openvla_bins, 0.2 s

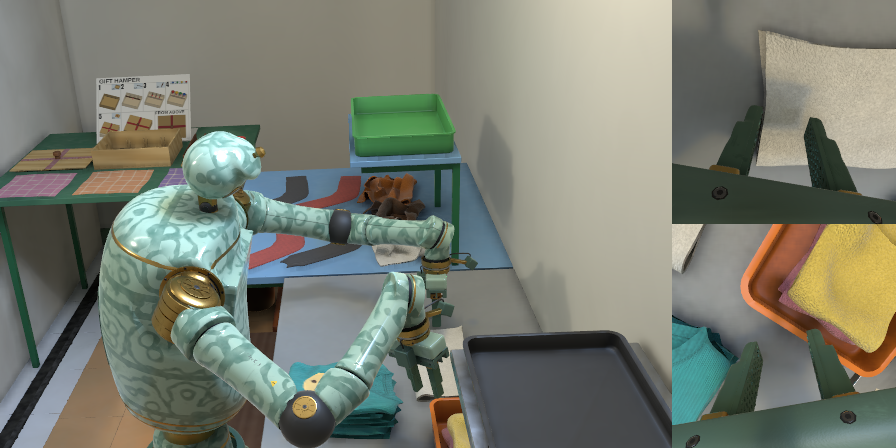R 174 312 1512, 26 88 39, 71 10 -70, 40. L 241 224 1901, 5 95 29, -11 30 -95, 37. Base. Camera 1027, -5 -92 -40

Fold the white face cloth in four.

123 130 121 131 136 130 92 126 132 129 126 116 126 87 128 128 128
